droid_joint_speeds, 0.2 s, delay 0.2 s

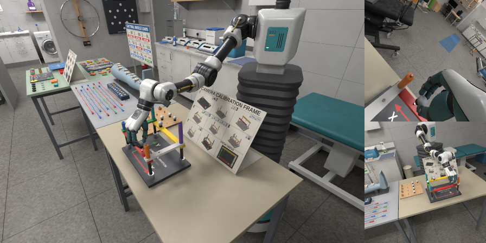R joints 49 18 48 10 -61 3, 656 -434 978, 0 0 -100, 97 -26 0, 18, tips 15 29 125, 24 62 125, 6 62 126, -10 41 62, -21 40 56. Torso joints 449. Base. Camera 1176 9 1466, -77 -37 -52, -41 91 -4

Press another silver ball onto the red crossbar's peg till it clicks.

[-0.02, 0.00, -0.04, 0.01, 0.05, -0.01, 0.99, 0.000, 0.036, -0.010, -0.002, -0.018, -0.004, 0.000, -0.015, -0.007, 0.000, 0.002, -0.010, -0.004, 0.000, -0.006, 0.000, 0.000, 0.000, 0.00]
